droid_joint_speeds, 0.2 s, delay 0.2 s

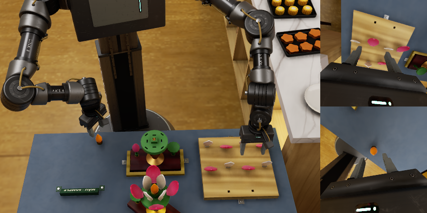R joints 73 25 -113 121 -71 -28 -37, 347 -181 75, 0 0 -100, 66 -75 0, 50. L joints 87 31 -116 59 -58 9 -71, 652 370 144, 12 -3 -99, -23 -97 0, 67. Torso joints 866. Base. Camera 1326 -138 1382, -61 14 -78, 25 97 -2

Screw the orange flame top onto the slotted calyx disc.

[-0.31, -0.01, -0.04, -0.42, 0.28, -0.17, -0.45, 0.54, 0.00, 0.01, 0.00, 0.01, 0.00, 0.00, 0.00, 0.39, 0.000, 0.000, 0.000, 0.00]
